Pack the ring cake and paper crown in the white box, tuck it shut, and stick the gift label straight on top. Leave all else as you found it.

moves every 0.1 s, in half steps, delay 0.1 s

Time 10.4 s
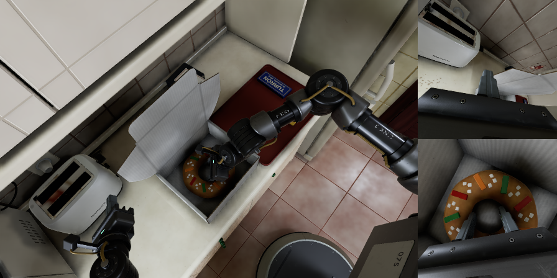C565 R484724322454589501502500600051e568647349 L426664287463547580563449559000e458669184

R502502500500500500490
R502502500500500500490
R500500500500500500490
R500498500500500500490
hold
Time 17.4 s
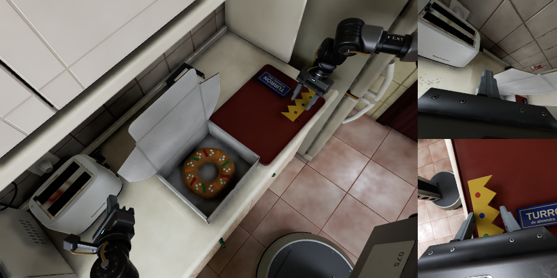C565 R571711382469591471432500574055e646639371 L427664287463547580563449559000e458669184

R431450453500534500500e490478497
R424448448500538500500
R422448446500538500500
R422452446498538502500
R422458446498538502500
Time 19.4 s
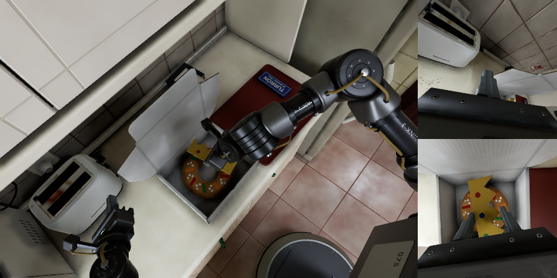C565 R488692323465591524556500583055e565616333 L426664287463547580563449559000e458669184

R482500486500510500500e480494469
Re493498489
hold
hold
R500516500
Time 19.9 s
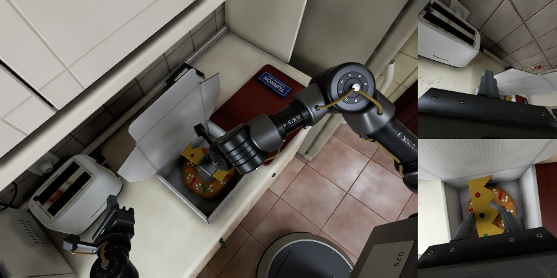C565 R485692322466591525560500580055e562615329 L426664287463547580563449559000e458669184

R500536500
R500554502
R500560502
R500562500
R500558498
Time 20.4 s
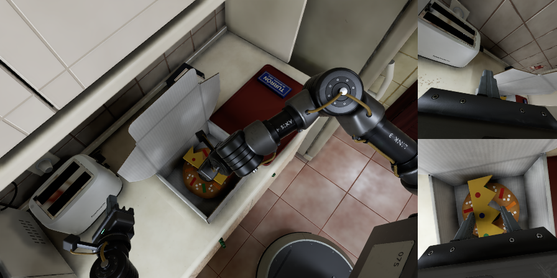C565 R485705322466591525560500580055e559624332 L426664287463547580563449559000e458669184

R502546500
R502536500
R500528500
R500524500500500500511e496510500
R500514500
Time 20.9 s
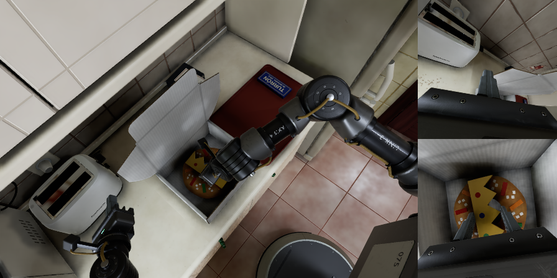C565 R485715322466591525560500580055e558630332 L426664287463547580563449559000e458669184

hold
hold
R502500500
hold
hold
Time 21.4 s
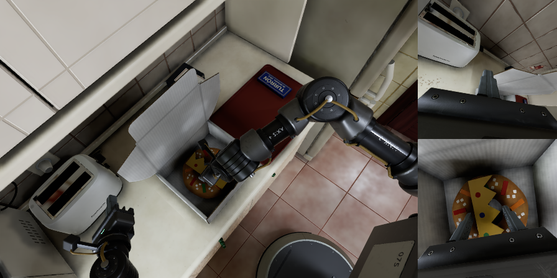C565 R485716322466591525560500580066e557630332 L426664287463547580563449559000e458669184

hold
R500480500 L498500500
R500458498 L498502502502500498500
R504438497 L497502506502498496500
R509426493 L497500508501498494500
R513408490500500502500 L497500512501498492500
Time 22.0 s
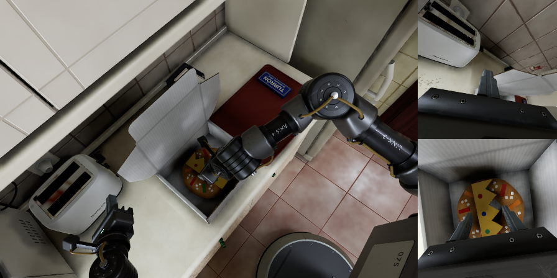C565 R486706321466591525560500580066e560622332 L426665287463547580561447559000e458669185

R519402494500502504460 L498500514503496492500
R526410517493508509460 L498500516503496492500
R531426542486514514460e567462547 L496500518503496492500
R532450564482518518460 L495500522503498492500
R533470577479520522462 L497500522503498492500
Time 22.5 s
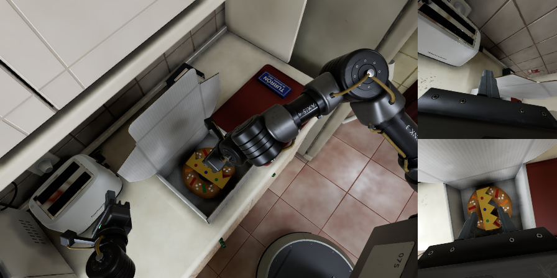C565 R492684326460589522565510576031e575611340 L424665291464548580556442559000e458669189

R530480580479522522500 L496500520503496492500
R530478580481522524500 L494500519503496490500
R531476576481522524500 L496500520503496490500
R533476579481522524500 L496498520503496492500
R531476578479522522500 L496498520501496492500
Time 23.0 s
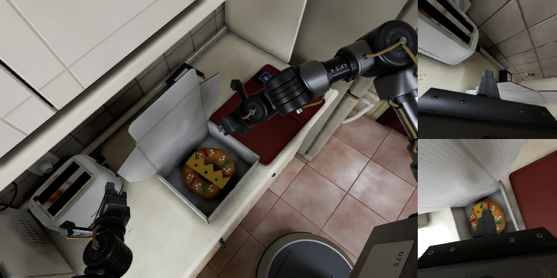C565 R500678347446583515573537557000e597618358 L423665297466549581549436559000e459668194

R530478580479522522500e580528540 L496500520501496490500
R530476580481522524500e580526534 L496500520503496490500
R531476578481520524500 L494500519503496492500
R531476576481520522500 L496498518503496492500
R527476578481522522500 L496500518503496492500
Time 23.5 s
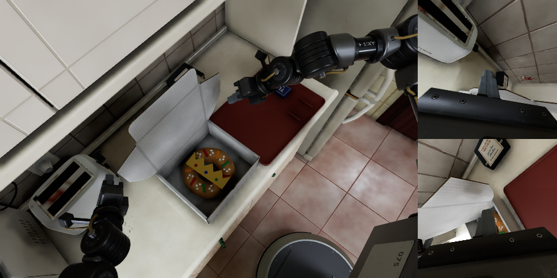C565 R508671368432573513572561534000e617626368 L422665302467550580541431559000e460666200

R513480570481522524500 L496500518503498492500
R495482560481522524500 L494500517503498492500
R466488544481522522500 L494500513503498492500
R442490529481520522500 L495500511503498494500
R427494517481520522500 L495500509502498496500
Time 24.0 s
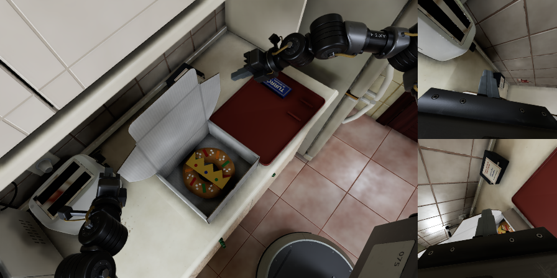C565 R506667384422560516562579507000e621633370 L421665307469550581535427558000e461664204

R424496515483520520500e450514496 L497500510500498496500
R436496510488516517500 L499500508500498496500
R455496507490510513500 L499500506500498496500
R475498503495506507500
R492498501 L502498502
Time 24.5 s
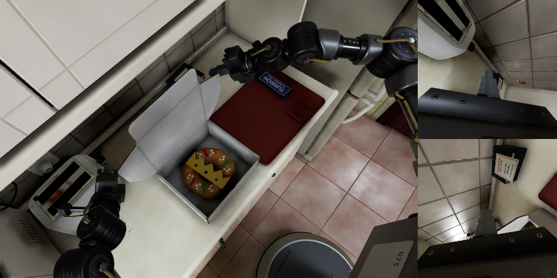C565 R490666387416550519549586489000e611637369 L420665309469550581531425558000e462663206

L502498500
hold
hold
hold
R506500483 L519500496
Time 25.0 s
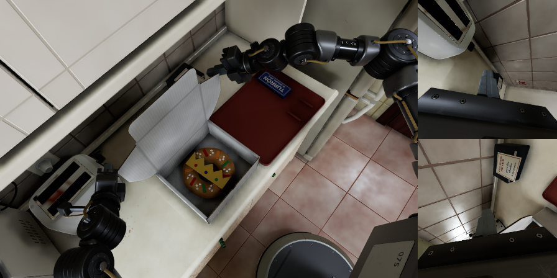C565 R490666387416550520548587489000e610637369 L420665309469550581531425558000e462663206

R514500465 L535500490
R528500455 L547500480
R536500454 L550502470
R531500447 L558502475
R521500440 L562502486e493502475
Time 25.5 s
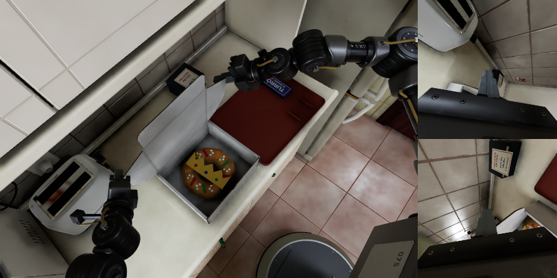C565 R497667377416550521549587489000e617637371 L431665303469550581531425559000e461669201

R511500429 L569502498e493486479
R505502428 L570502505e492476483
R491502438498498500500 L563502516500502500500e498474500
R482502453498496500500 L547502526500504500500e502486514
R480504463500492500500 L537506525500508500500e504494515
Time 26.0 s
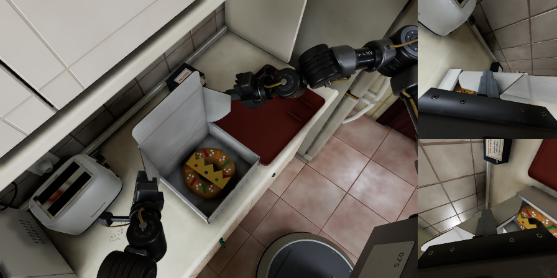C565 R498667362415550519548587489000e615635370 L446665305470549582532425558000e460664198

R488510464500488500500 L536510517498512500500e503506510
R506516454500486500500 L542516499500514500500e500516496
R523522446500484500500 L553522482500516500500
R534534440498482500500e527514507 L558534473500518500500
R535544442498480500500 L558546471500518498500
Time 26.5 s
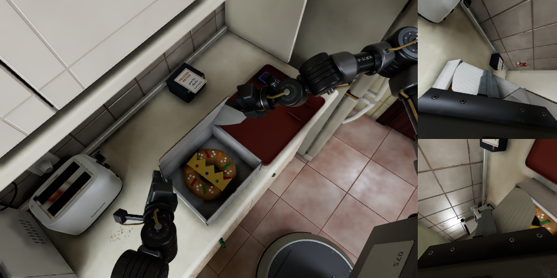C565 R501670353413549512548587494000e618637371 L456669302478549584539425553000e459668194

R535562446498478498500 L558562473498520498500
R530582449499478496500 L553576480496520498500
R524594457499478496500 L544596485492522497500
R520612456500476498500 L546614490488522497500
R489504511498500500500 L489506511498500500510
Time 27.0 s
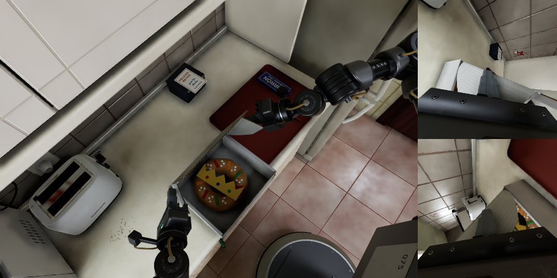C565 R514682344414550500550586500000e628645373 L466677292487544589544422545000e460680181

R471476523498508498500 L475480525500494500505
hold
hold
L504496497498500502500
hold
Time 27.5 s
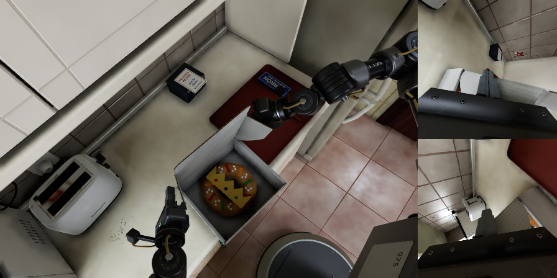C565 R511679346414551502551586497000e626643373 L463674294485544589543422546000e459678184

hold
hold
R500500518 L480502498
R502500536 L463502493
R504502553502504500500e520498500 L447504489498500502500
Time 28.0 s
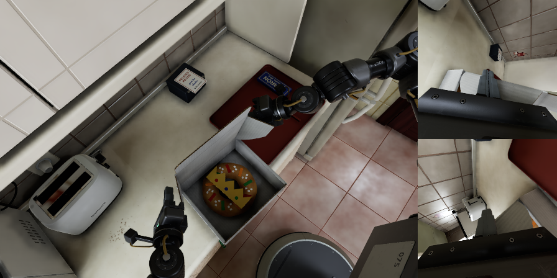C565 R511679350414551502551586497000e628644373 L459674294485544588543422546000e459677183

R509502562502508500500e522500501 L440504482493500505500
R518500567502520500500e526504501 L436502464487502510500
R528498570500530502500e526498499 L438502446480504516540
R526492566502534502500e516490498 L465506437477506519500
R519484561502534500500e500488498 L500510434475506519500e493444455
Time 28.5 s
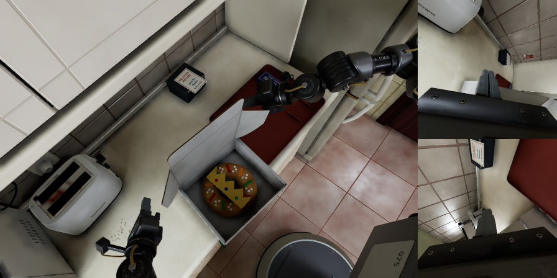C565 R515678368416550519549587489000e634643373 L445676284483554582552434554016e458671175

R504478551502532500500e482482498 L536516434473504521500e494426451
R493470543500530502500e484484498 L563516433471506521500e497416455
R487466539500526500500e460470495 L575518435471506519500e504414466
R485466536502526500500e455462492 L578520439471506519500e506408481
R484466532502524500500 L578524457471506519500e506410517
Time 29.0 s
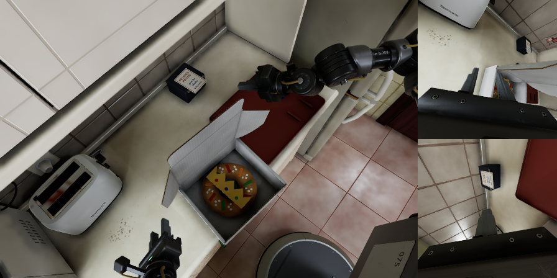C565 R514671379423549541544587477000e626636372 L460680267475568568565460564040e457649165

R489474527500520500500 L577526479471506521500e509406558
R494486517500512500500 L577530510471508521500e518400599
L576532536471508519500e532394629
L571532545473506519500e547396641
R502500502 L561528542478504517500e560410632
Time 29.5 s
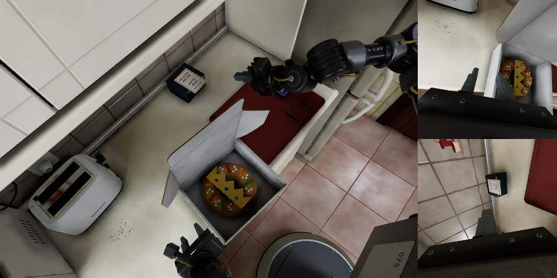C565 R512667383427549548541587473000e622633370 L479688270465578552574489567040e464623191

L546522532482504512500e558432602
L532514520487502508500e547450572
L517506510e528474538
L506504503498502502500e510492513
hold
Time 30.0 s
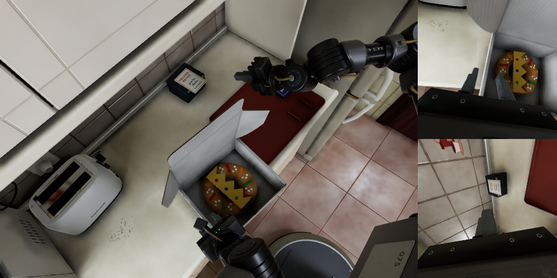C565 R512667383427549548541587474000e622633370 L487691275460580545575501566040e474612207

hold
L500516500e503500504
L500532504e506498513
L497542506e508502519
R500500500 L495546505e505506521
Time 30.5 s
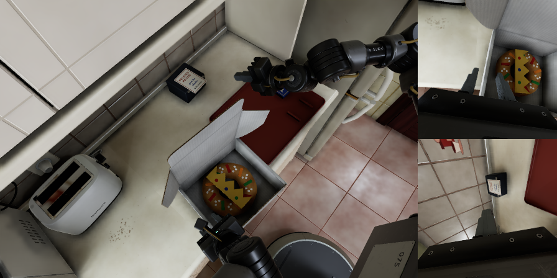C565 R512667383427549548541587474000e622633370 L486697275460580545575501566040e475612210

L496548503e498520520
L498548504e490532519
L498544502
L498536502
L498520502
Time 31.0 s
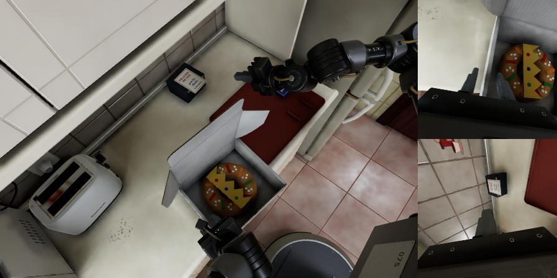C565 R512667383427549548541587474000e622633370 L485709276460580545575501566040e473619215

L500508500
hold
L500500498500500500468
L500498500
hold
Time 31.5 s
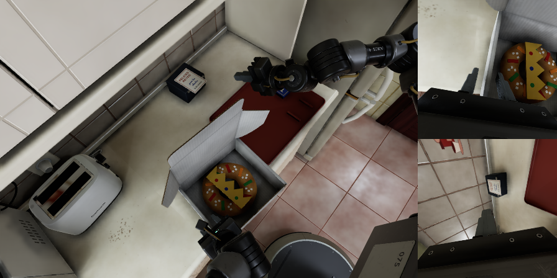C565 R512667383427549548541587474000e622633370 L485710276460580545575501566026e473620215

hold
hold
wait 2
L500500500500500500497
L498500502
L486500512500496500500
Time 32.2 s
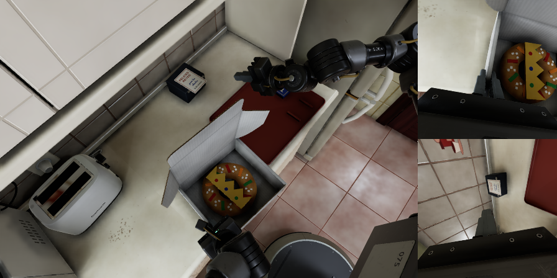C565 R512667383427549548541587474000e622633370 L485710276460580545576500566009e473621214

L474500527500492500500
L463500536500490500500
L461500539500490500500
L461500539500488502500
L461500539500488502500
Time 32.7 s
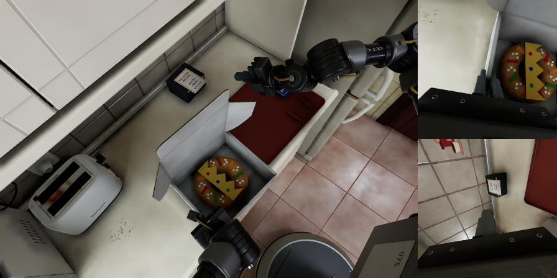C565 R512667383427549548541587474000e622633370 L478710284458580542571500571009e472624217

L463500536500490500500e508504517
L470500531500492500526
L482500518
hold
hold
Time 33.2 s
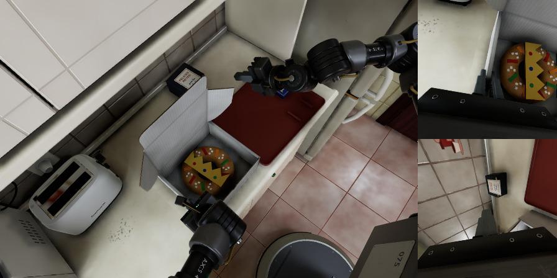C565 R512667383427549548541587474000e622633370 L470710292455580539566500575016e473625219

hold
hold
hold
hold
L500496500
L502480498
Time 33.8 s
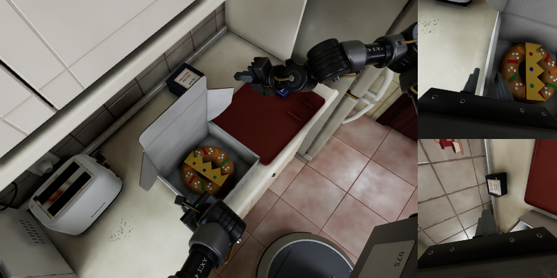C565 R512667383427549548541587474000e622633370 L470710292455580539566501575035e474625219

L504460497
L509440493
L507426491502498500500
L494426483508494497500
L479434473515490494465
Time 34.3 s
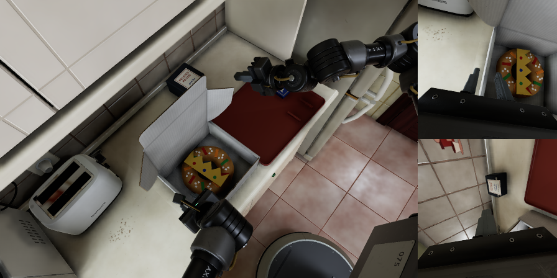C565 R512667383427549548541587473000e622633370 L471694290454579540565498576035e475615214

L464442465523484491500
L457452460528482489500e473490412
L453454458530480488500
L453454460530480488500
L453458472530480488500
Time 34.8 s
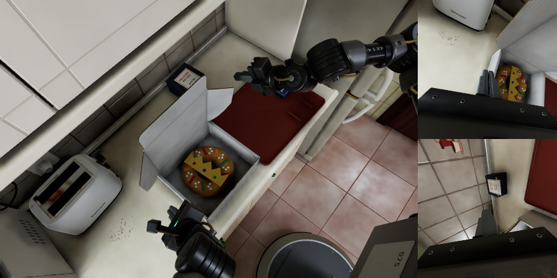C565 R512667383427549548541587474000e622633370 L460680280454573552550473582000e468613190

L451462486530480490500
L448466510531480490500
R498500500 L448472532530480488500
R489500491 L448476548530480488500
R480502481 L447476554531480490500e494518515
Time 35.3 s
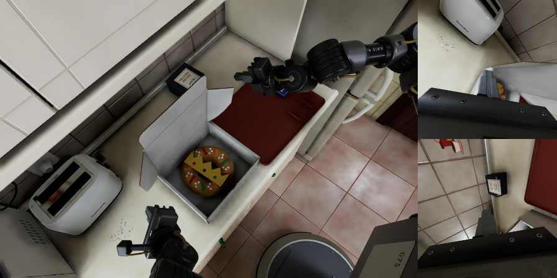C565 R511667382427549548541587473000e621632370 L447672283451562561530446579000e464619182

R473502474 L445478554531480490500e493522521
R471500474 L447478552530480490500e493524523
R473500474 L456482543525484491500e495520524
R477502477 L468486534519488492500
R488500486 L483490520510494497500
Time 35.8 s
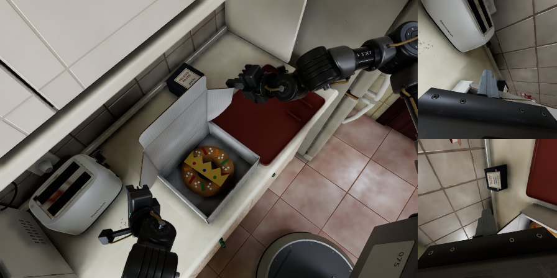C565 R504668376427549548541587474000e612631368 L434667295446551567513427567000e463624188

hold
hold
L502500498500500500500
R500500496 L504502500
R500502480500502500500 L522502505
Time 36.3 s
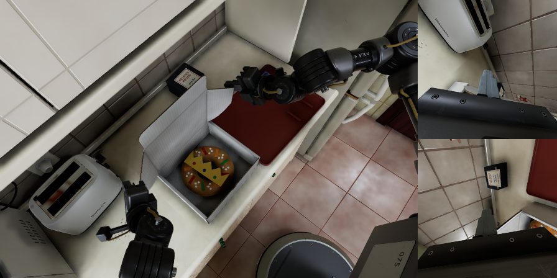C565 R504667375427549548541587474000e611630368 L434667296446550567512426566000e463624188

R503502460 L541502509
R505504446 L554504507
R504508438 L562506506
R496508437 L563506512500502500500
R485506442500498500500 L558504521
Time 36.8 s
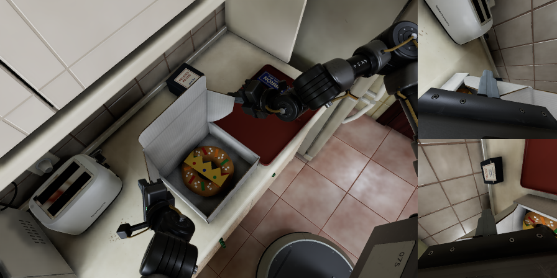C565 R505669362427549548541587473000e604627365 L447668299446550567512426566000e465622194

R476502453500488498500 L545500530500512500500
R474498465500476498500 L530498532500522500500
R481500477498470500500 L519500523500528500500
R488502484500470500500e541530523 L514504514500530500500e486520468
R495502491500480502500e531518514 L507504507500520500500
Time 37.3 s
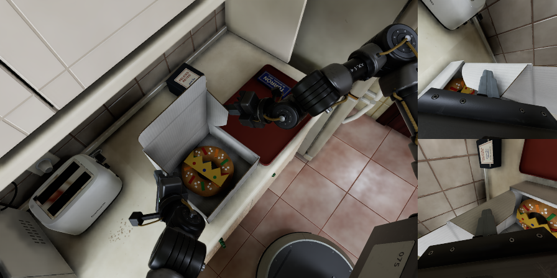C565 R500669354420549534546587482000e605630366 L455668305459550576524426562000e464625193

hold
R498502498500498500500
hold
R500502500500496500500 L502502500500502500500
R507506493500486500500 L509508495500514500500
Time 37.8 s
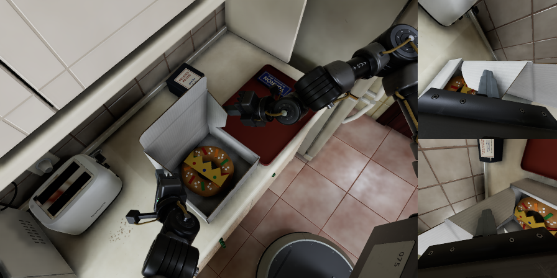C565 R500669353418549530546587484000e608631367 L455668305462550578527425561000e463625192

R514514486500474500500 L518516488498524498500
R523524475500470500500 L527526479498530498500
R530534469500468500500 L535536474500530500500
R534546466500470500500 L538546470500528500500
R534556466500472500500 L540556469500526500500
